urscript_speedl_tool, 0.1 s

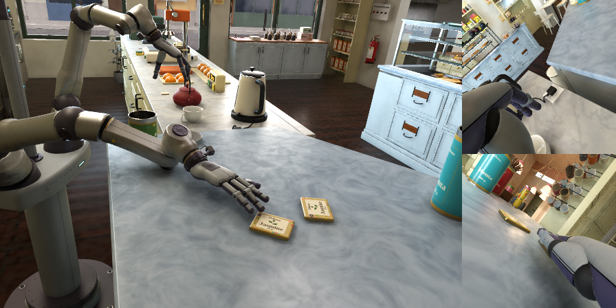R 40 507 726, 36 88 -31, 64 -48 -60, 27, tips 61 114 82, 33 157 108, 6 160 121, -21 153 114. L -223 324 1380, 0 100 1, -100 0 -3, 106, tips 17 12 136, 28 -115 137, 5 -116 138, -18 -116 134. Camera 1473, 3 43 90, 100 -6 0

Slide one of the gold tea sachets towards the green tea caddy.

speedl(in_tool([0.000, 0.000, 0.000, 0.00, 0.00, 0.00]), a=5) # right
rq_move(190) # right
set_thumb([0.000, 0.000, 0.000]) # right
set_index([0.000, 0.000, 0.000]) # right
set_middle([0.000, 0.000, 0.000]) # right
set_ring([0.000, 0.000, 0.000]) # right
speedl(in_tool([0.000, 0.000, 0.000, 0.00, 0.00, 0.00]), a=5) # left
rq_move(0) # left
set_thumb([0.000, 0.000, 0.000]) # left
set_index([0.000, 0.000, 0.000]) # left
set_middle([0.000, 0.000, 0.000]) # left
set_ring([0.000, 0.000, 0.000]) # left
